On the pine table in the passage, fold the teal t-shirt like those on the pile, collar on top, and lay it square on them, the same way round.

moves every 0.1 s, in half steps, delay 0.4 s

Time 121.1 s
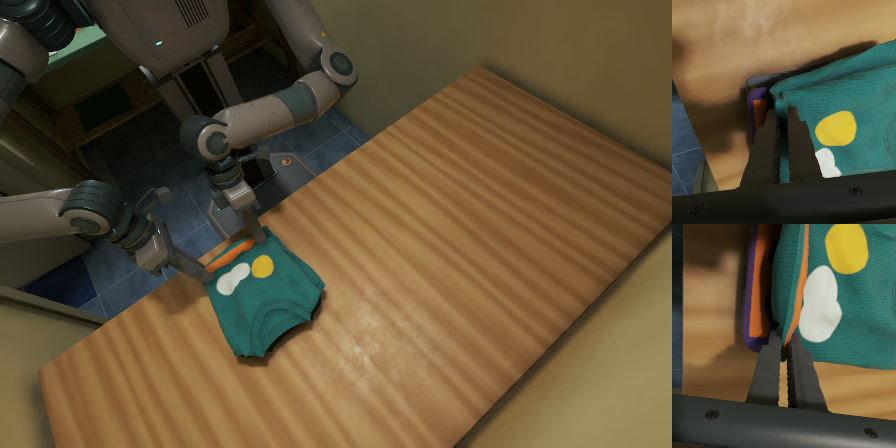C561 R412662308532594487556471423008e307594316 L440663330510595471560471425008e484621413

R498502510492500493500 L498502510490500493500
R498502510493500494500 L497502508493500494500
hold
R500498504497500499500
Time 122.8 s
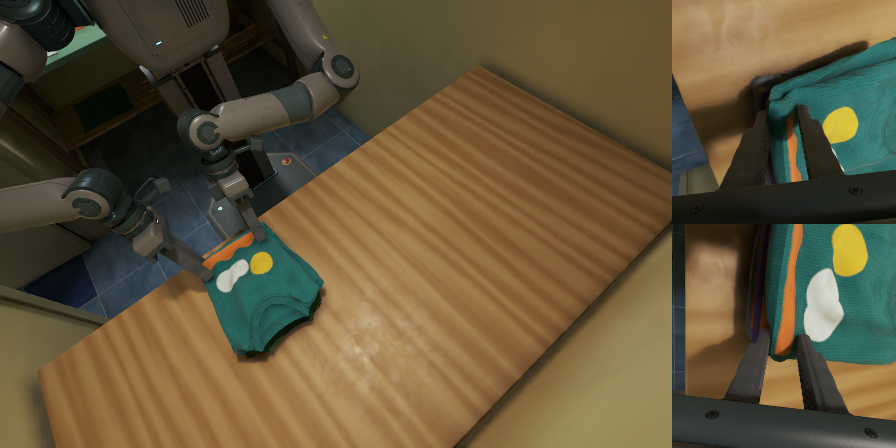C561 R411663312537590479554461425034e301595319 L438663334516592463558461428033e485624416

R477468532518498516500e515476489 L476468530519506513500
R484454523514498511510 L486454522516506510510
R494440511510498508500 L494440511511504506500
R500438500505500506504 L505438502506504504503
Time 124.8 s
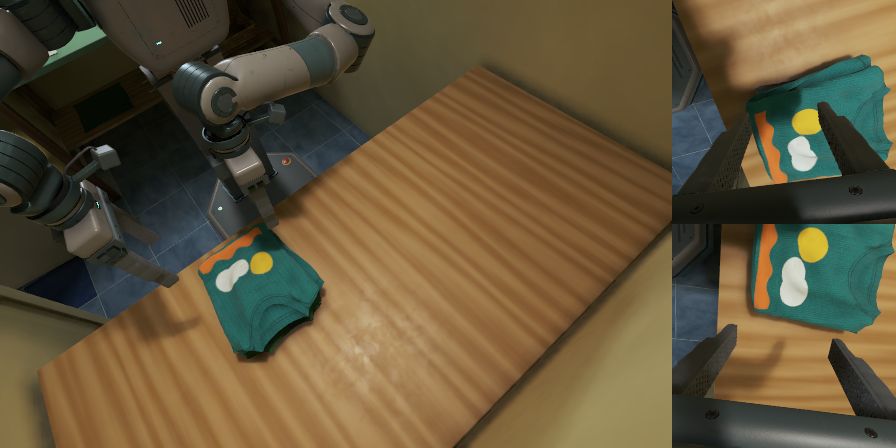C561 R409625303513599498561490422113e317578311 L452635332500599489556491417078e494595408

R510466469498498505500 L548494485
R507476477 L535496491
L520498495
R501492497
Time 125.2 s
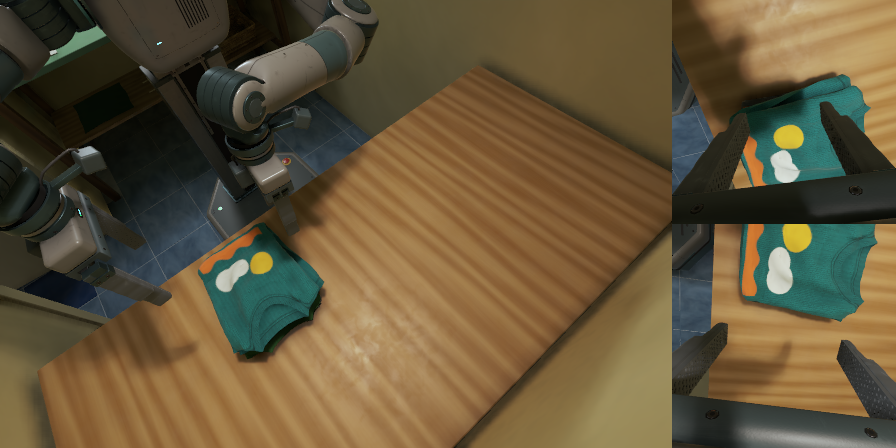C561 R411617295509600499562493422128e324574309 L462634328499600492557494418078e496591408

hold
hold
hold
L507510501501500502497
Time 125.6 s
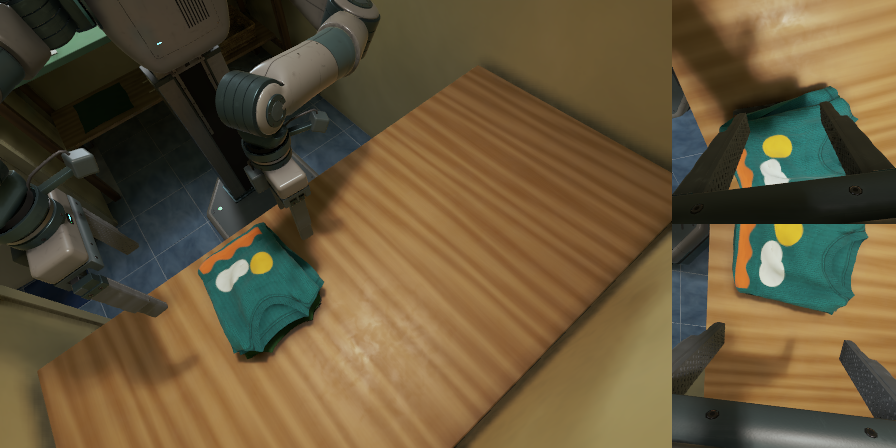C561 R412613291508600499563494422128e328572308 L468634326499600492558494419078e496589408

L513522499500500504494
L519534498499500507500
L521538497497498508496
L523542498495498509500
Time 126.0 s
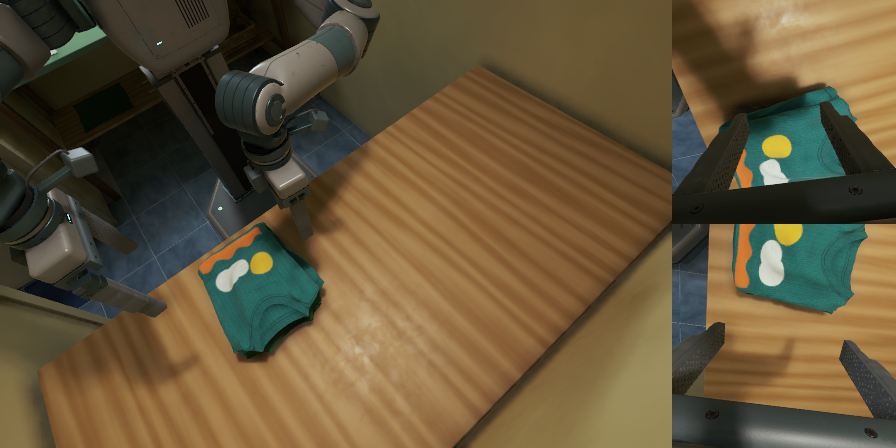C561 R412613291508600499563494422128e328572308 L468634326499600492558494419078e496589408

L523544496495498509496
L523550496495500509500
L522552495495500509497
L517556494495498509500
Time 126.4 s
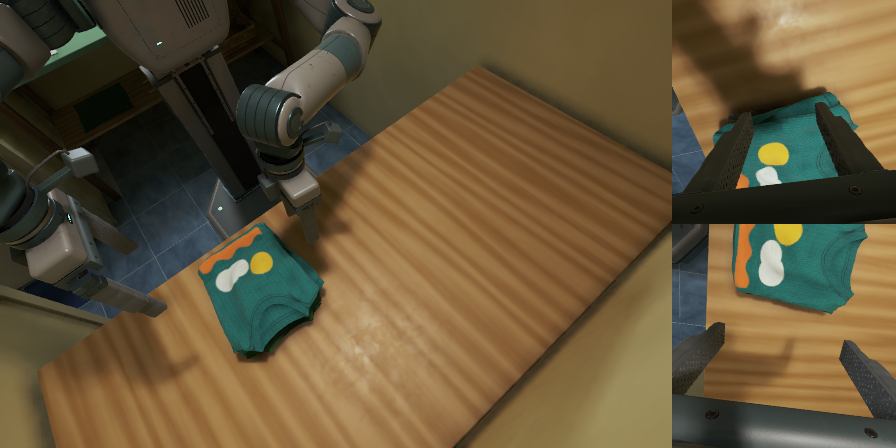C561 R412613291508600499563494422128e328572308 L471640325495600492558496419068e497591410

L515558493495498509500
L510560493495498509500
L508562494495498509497
L506562493497496508500
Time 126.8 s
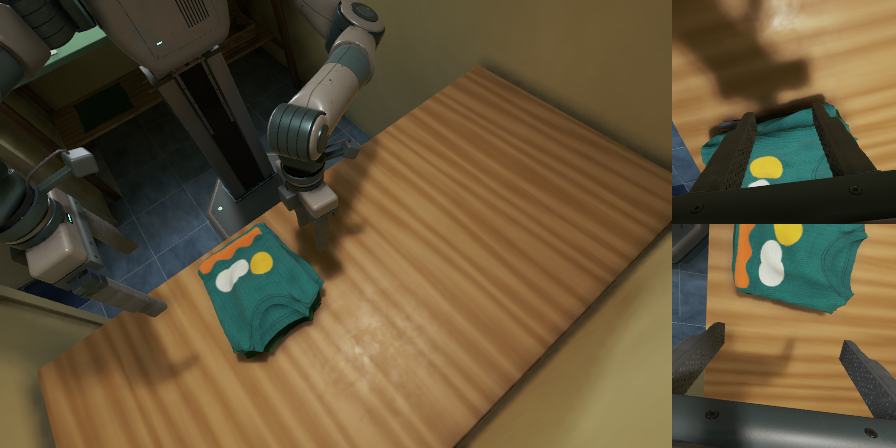C561 R412613291508600499563494422128e328572308 L475648324490599489559497419061e499597413

L504562494497496508500
L501556493496496506500
L498550495496498506500
L493540494
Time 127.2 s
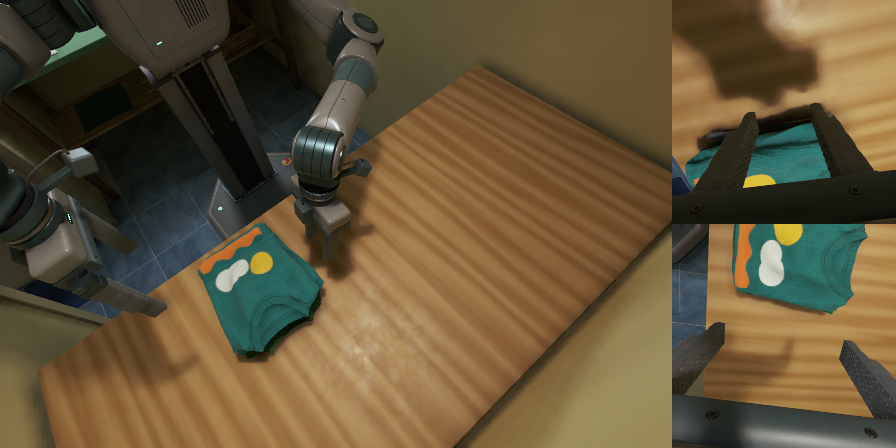C561 R412613291508600499563494422128e328572308 L476659322485598487560498420058e499603415

L487530491497500503500
L482520489
L477512484496500502500
L477502484
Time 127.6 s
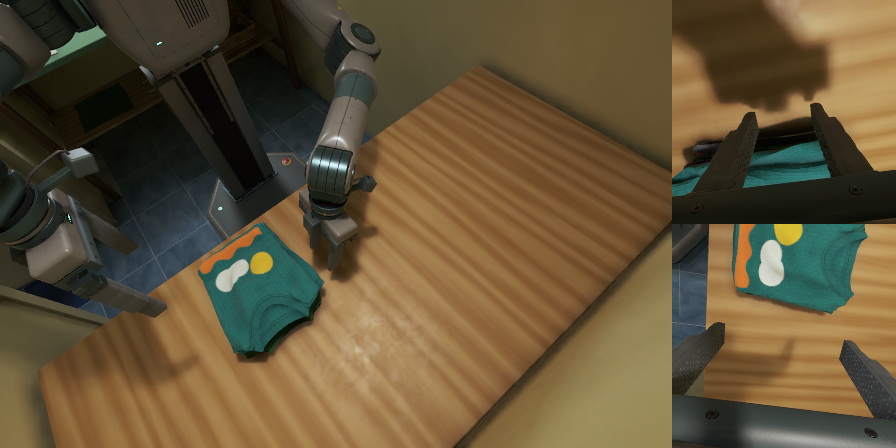C561 R412613291508600499563494422128e328572308 L477669321481597485561500421058e497608416

L479496488
L481490487
L482488489
L484488490
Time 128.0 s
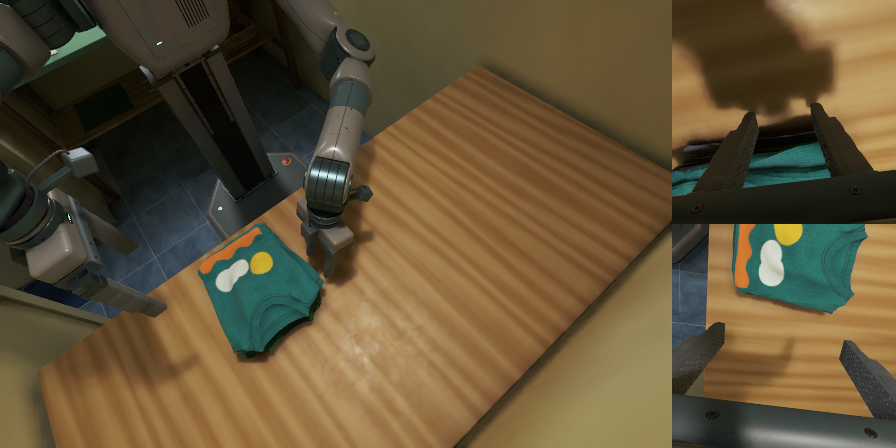C561 R412613291508600499563494422128e328572308 L473673318480597484561500421058e494610414

L485488491
L486488493
L487486495
L489486496
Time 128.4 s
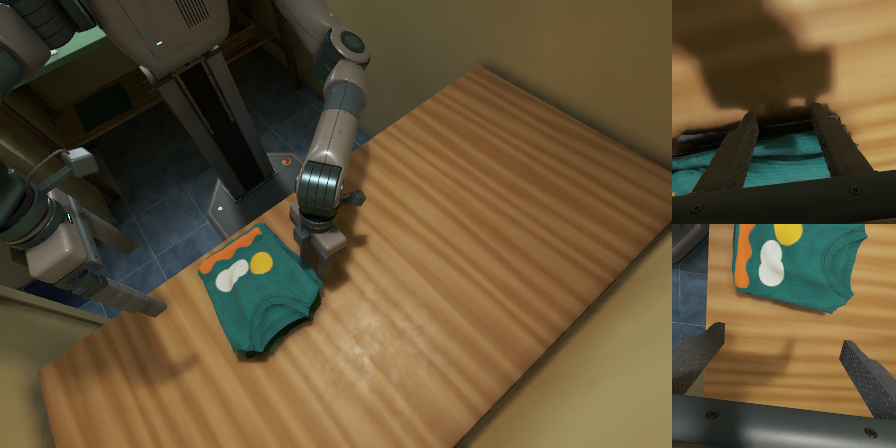C561 R412613291508600499563494422128e328572308 L470672315480597484561499421058e491609412

L492486497
L494488496
L495490498
hold
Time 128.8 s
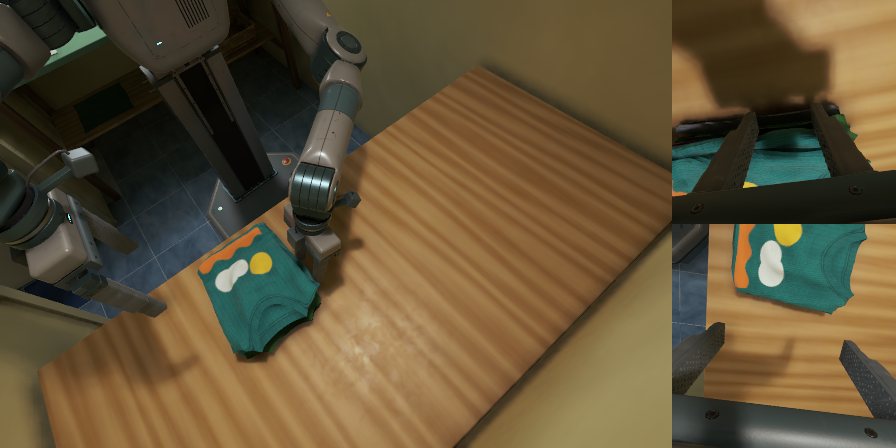C561 R412613291508600499563494422128e328572308 L468670314480597484561499421058e490608410

hold
L499496503
hold
hold
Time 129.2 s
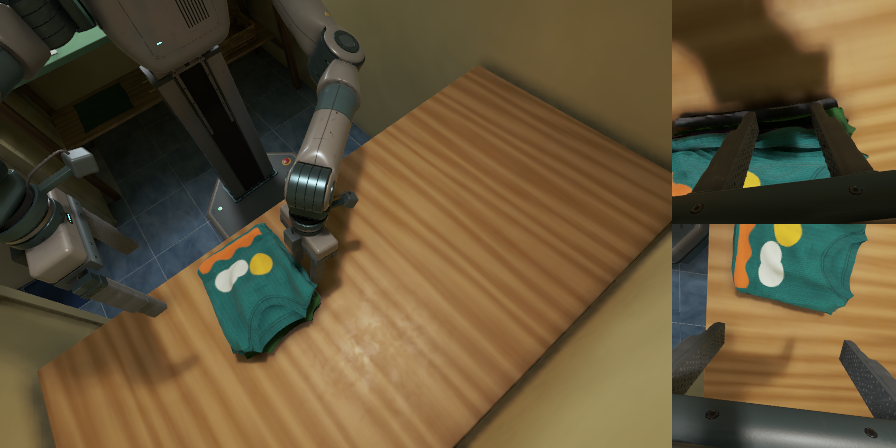C561 R412613291508600499563494422128e328572308 L467669313480597484561499421058e489607409

L509498511
L520498520
L528500527
L531496530500500500503
L532484532502500499500
L533470533503500497505
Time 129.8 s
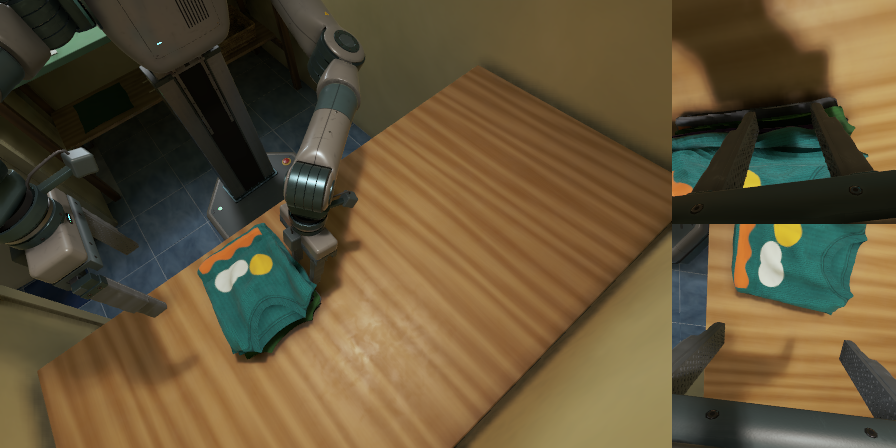C561 R412613291508600499563494422128e328572308 L467668313480597484561499421058e489606409

L525454530503502497500
L514442526504502494507
L505434520504504494500
L497432517503504492509
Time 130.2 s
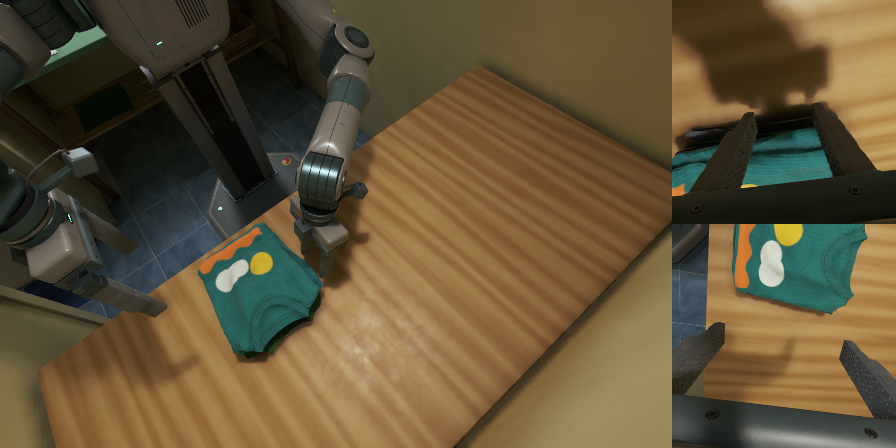C561 R413613291508600499563494422128e328572308 L473668318480597484562499421067e494608413

L492426517503504492500
L488422517502506490509e499468487
L489418518502506490500e500460485
L486416517501506488509e498460486
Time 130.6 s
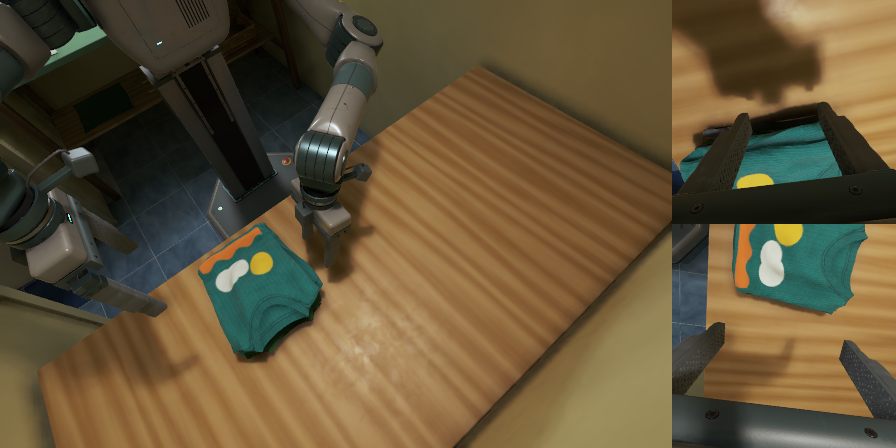C561 R412613291508600499563494422128e328572308 L475658321484598486560499420083e498604415

L486416517501506488500
L486418517501506488507
L482422515502506490500
L481424511502504490506
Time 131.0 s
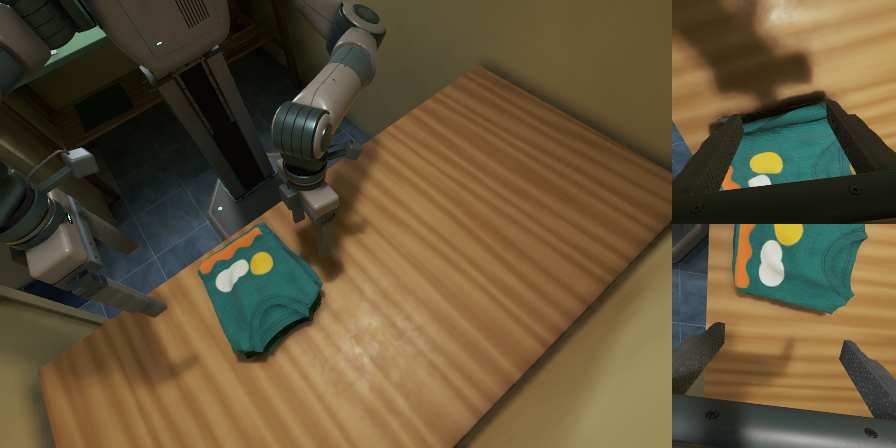C561 R412613291508600499563494422128e328572308 L473645324489599487558496418101e500598413

L475426509502504490500e487436477
L472430506502504490505e489426481
L470434501503504492500e483418477
L469438499503504492504e479418477
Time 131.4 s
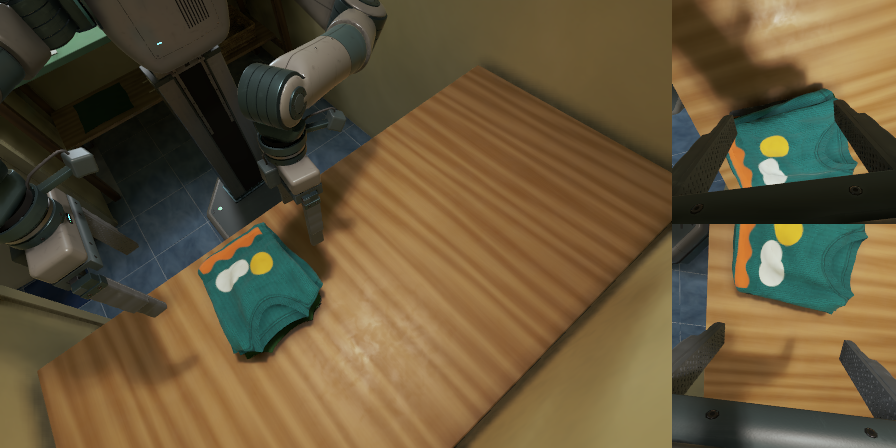C561 R412613291508600499563494422128e328572308 L471632326495599488555493416114e500590411

Re508504499 L468442497503504492500e475420478
L467446495501504493503e474426481
L470450496502504495500e469440479
Re506496499 L472454495502502495500e468450482
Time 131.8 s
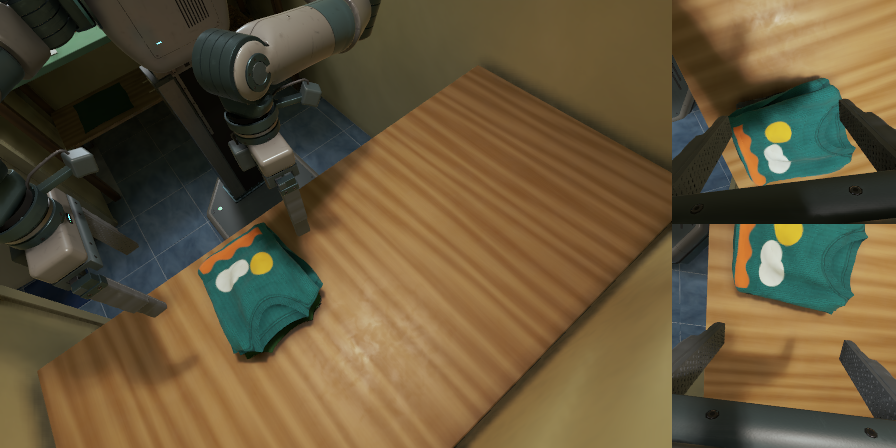C561 R412613291508600499563494422128e328571308 L466620326500599490552491415123e498578408

L472462497502502495500e468456484
L479466497500502496500e475452489
L485478500
hold
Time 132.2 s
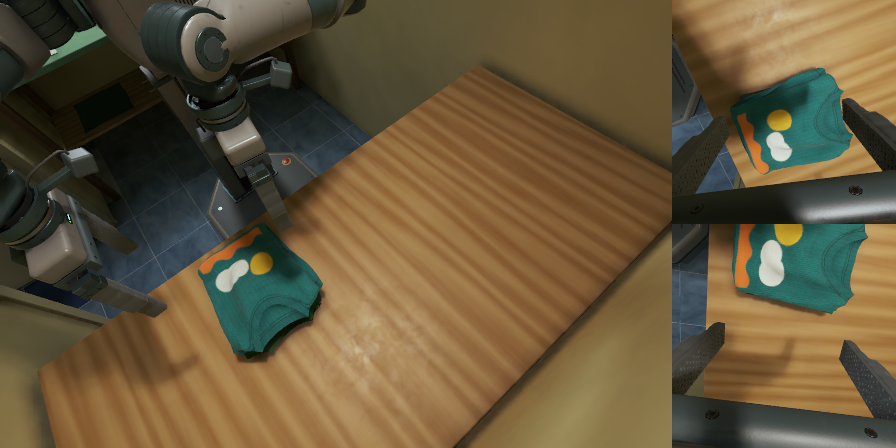C561 R412613291508600499563494422128e328572308 L460611325504600491550490414126e495565405

hold
hold
hold
hold
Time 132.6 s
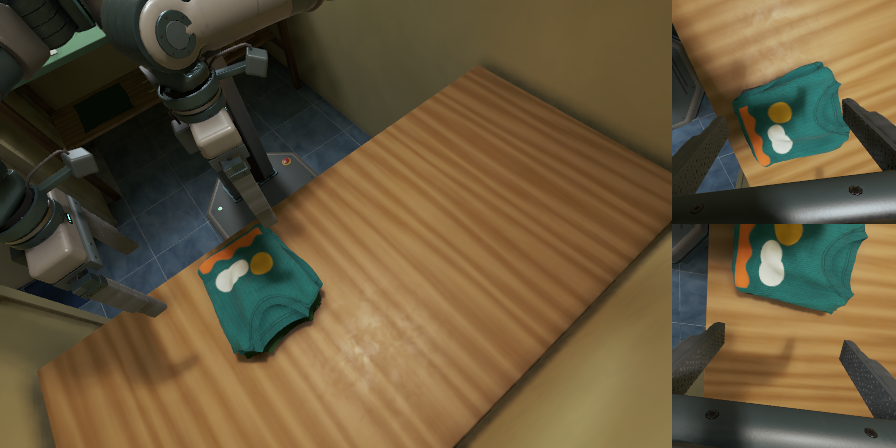C561 R412613291508600499563494422128e328571308 L457606324507599492549490413126e491558403

L508512503500498500494
L516526502501496502485
L524542500502496504500
L529548500501494506489
L529552500
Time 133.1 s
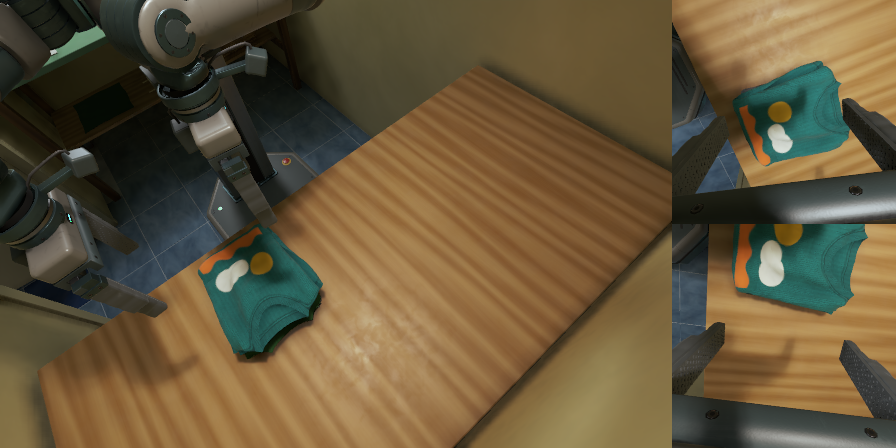C561 R412613291508600499563494422128e328571308 L457606323506599492549490413126e490557403

L530556499500494504489
L530560499500494504500
L532564499501494506490
L532568499501494506500
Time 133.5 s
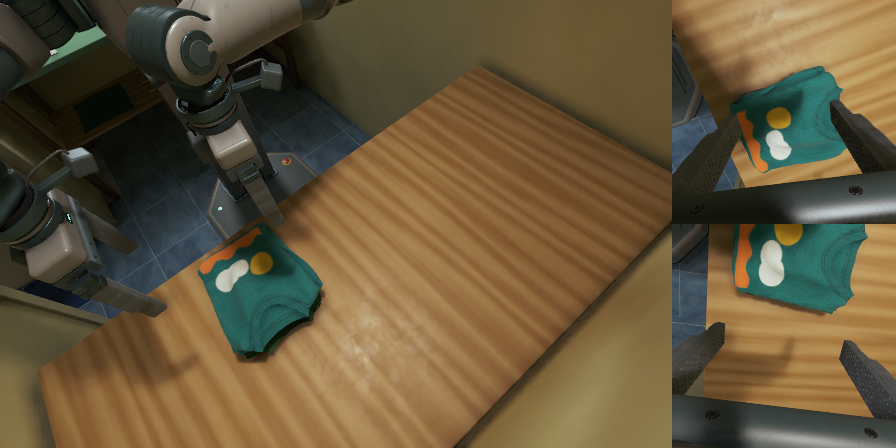C561 R412613291508600499563494422128e328571308 L460612323505600493551491414100e492561404

L531570497501494506492
L530572498501494506500
L525574497500494504492
L524576496500494504500
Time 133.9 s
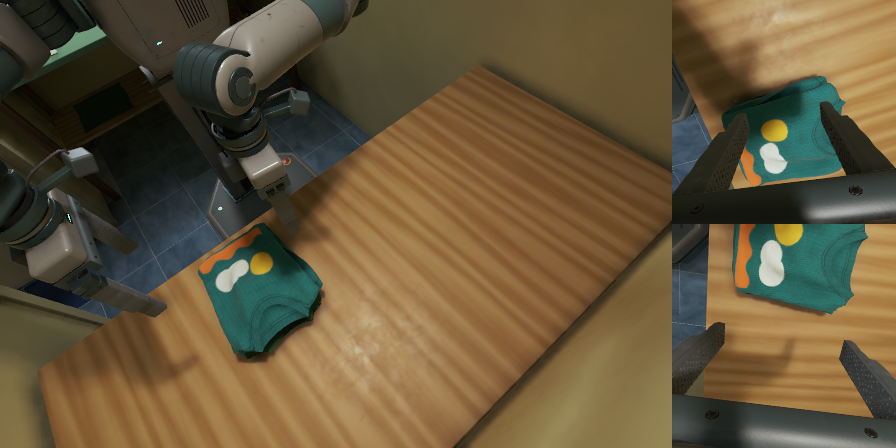C561 R412613291508600499563494422128e328571308 L465623322502600493554493416079e495567405

L522578495500494504493
L521580493500494504500
L517582494500496504495
L517582494500496504500
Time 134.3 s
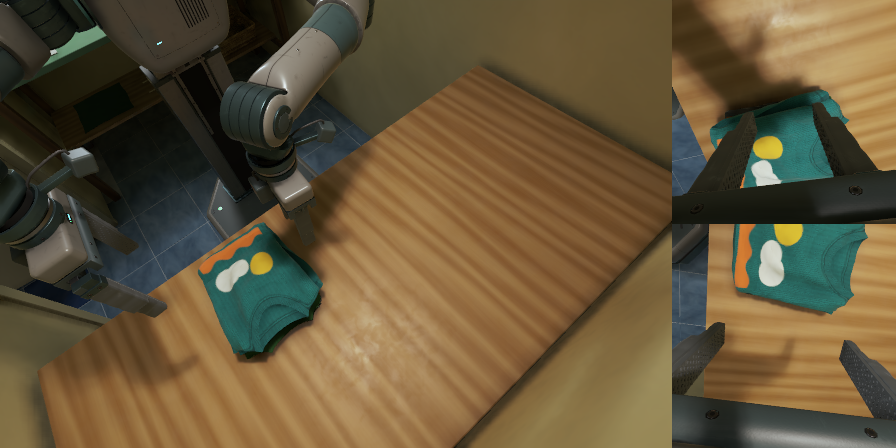C561 R412613291508600499563494422128e328571308 L471635321498600494557496418063e497575407

L515580495500496504497
L514574496500496504500
L510568498
L504560498
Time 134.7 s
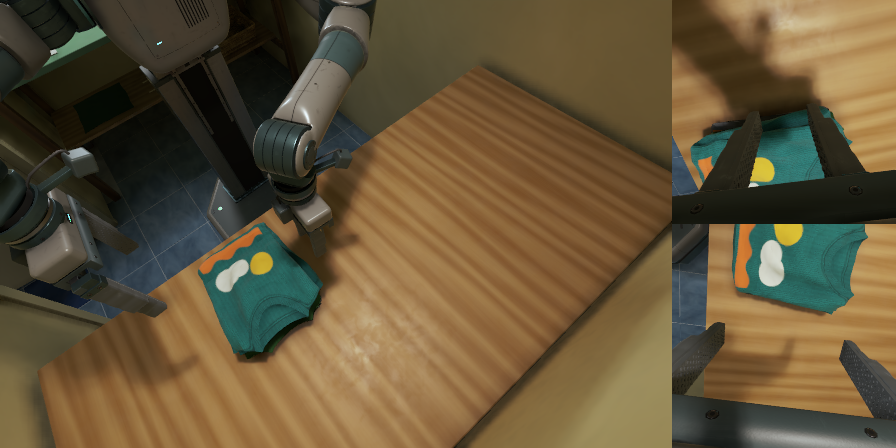C561 R412613291508600499563494422128e328571308 L474649320496600495560498420051e496583407

L497552497
L489542494
L482534490
L481520487
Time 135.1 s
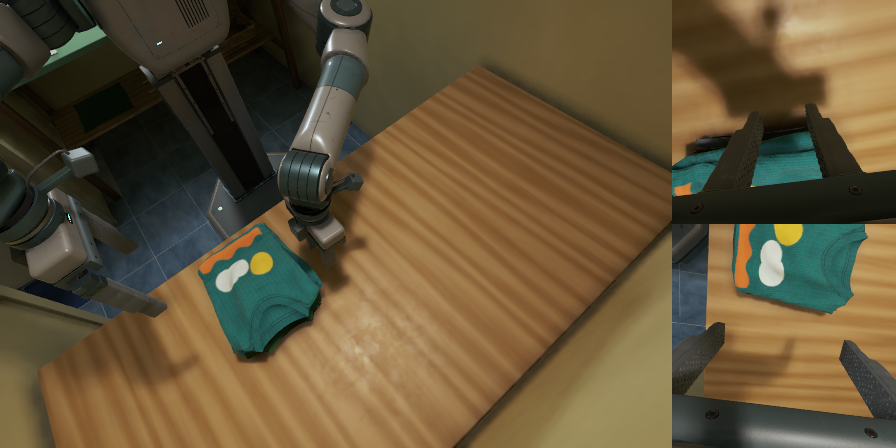C561 R412613291508600499563494422128e328571308 L477663319493600495561500421048e494590407

L478508486
L478496486
L479490488
L479488488
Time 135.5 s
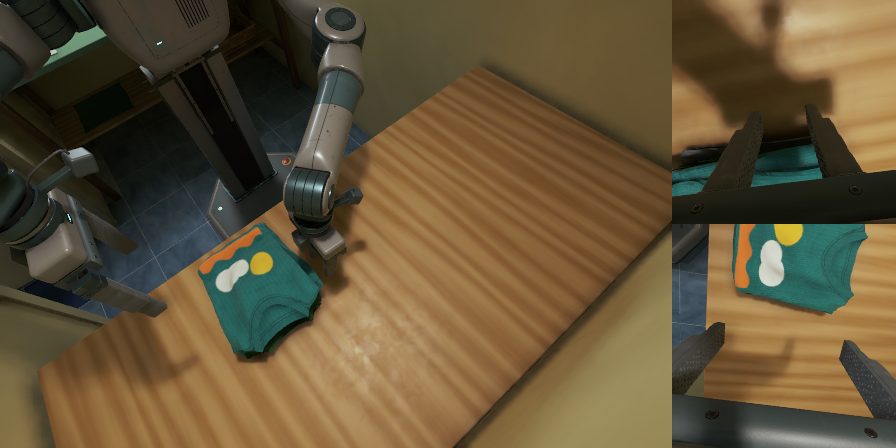C561 R412613291508600499563494422128e328571308 L475671317493600495562500421048e490595405

L482486490
L485484491
L488482492
L489482494
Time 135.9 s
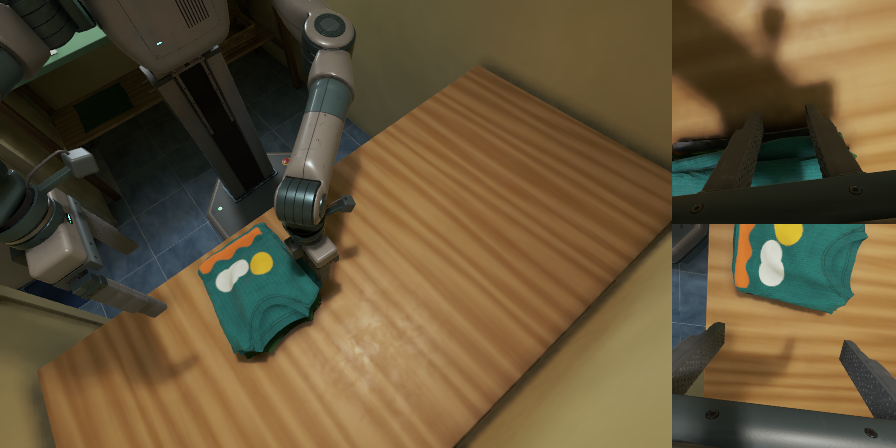C561 R412613291508600499563494422128e328571308 L472672314493600495561500421048e485595402

L489482494
L489486494
L489490496
L489494496
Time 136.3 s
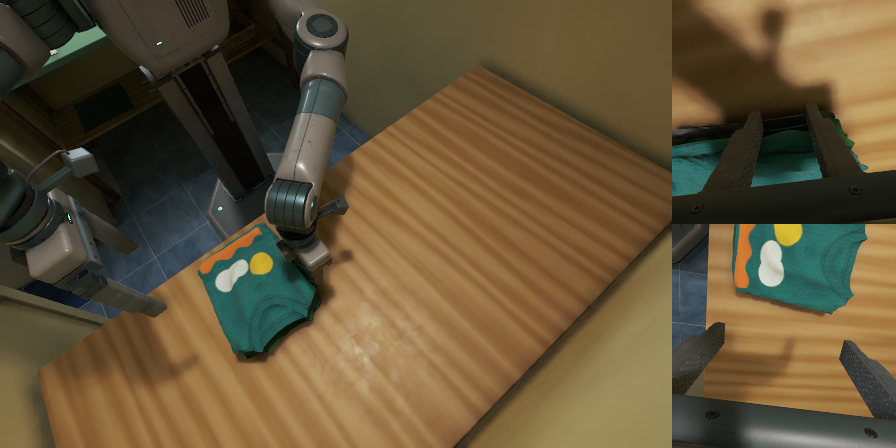C561 R412613291508600499563494422128e328571308 L469670312493600495562500421048e482593400

L490494498
L490494498
L490494498
L492496497
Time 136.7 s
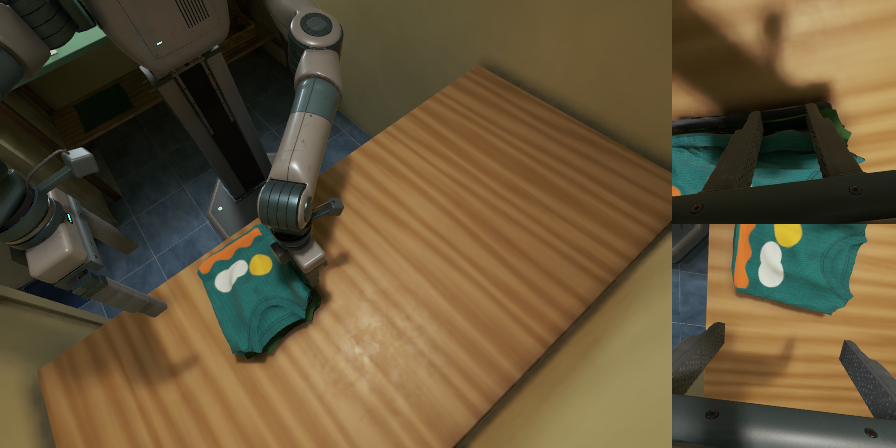C561 R412613291508600499563494422128e328571308 L467668310493600495561500421048e480592399

L493496499
L495496498
L494496501
hold
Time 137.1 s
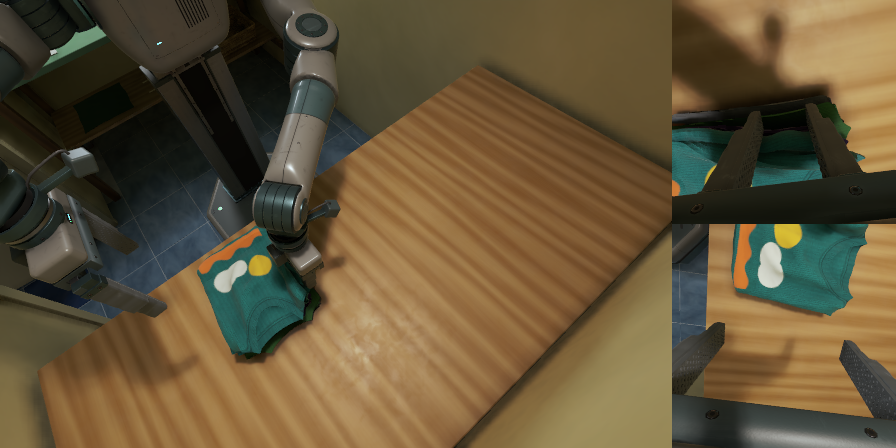C561 R412613291508600499563494422128e328571308 L466668309493600495561500421048e478591398

L497498503
hold
hold
hold
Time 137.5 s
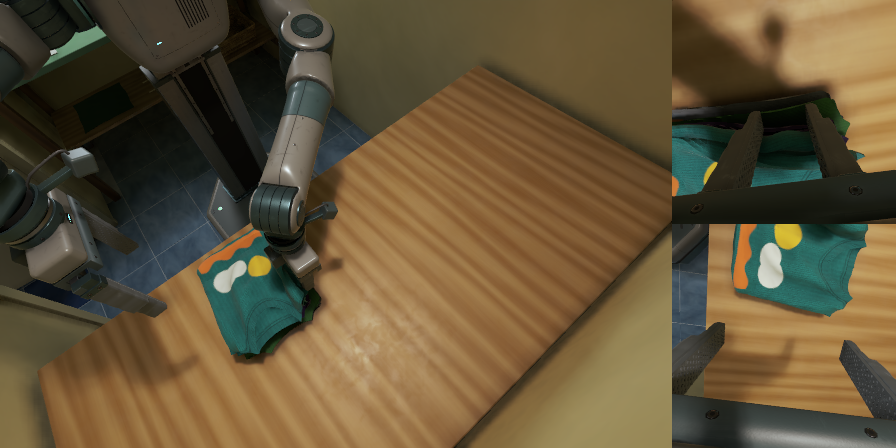C561 R412613291508600499563494422128e328571308 L465667308493600495561500421048e476591397

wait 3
L503498507
L507498510
L510500513
L513500514
L516500517
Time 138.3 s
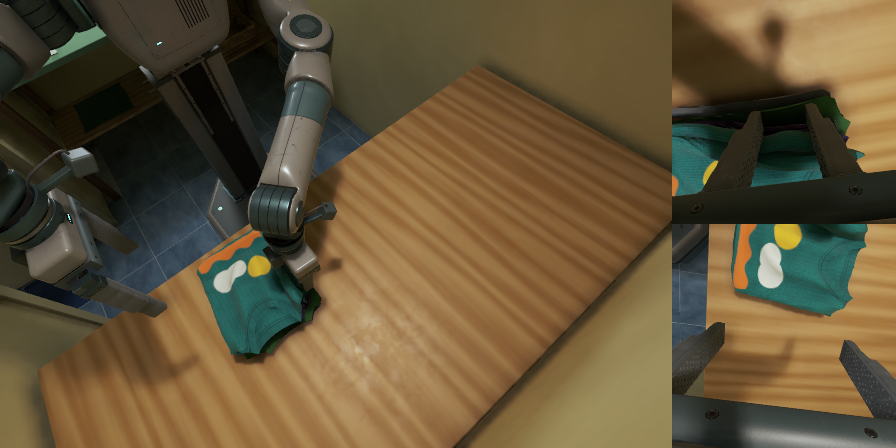C561 R412613291508600499563494422128e328571308 L464667308493600495561500421048e476591397

L517498519
L518496520
L521496523
L528494527
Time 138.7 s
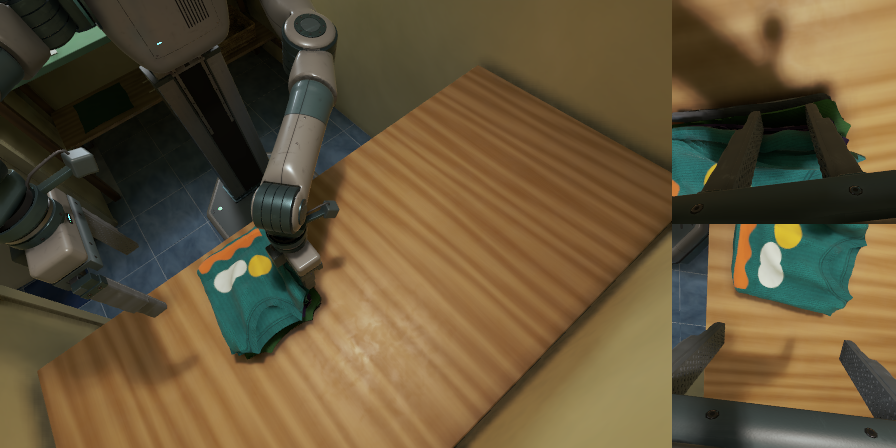C561 R412613291508600499563494422128e328571308 L466668309493600495561500421048e478591398

L529492531500500500503
L532488532500500500503
L527482530500500500505
L519470527
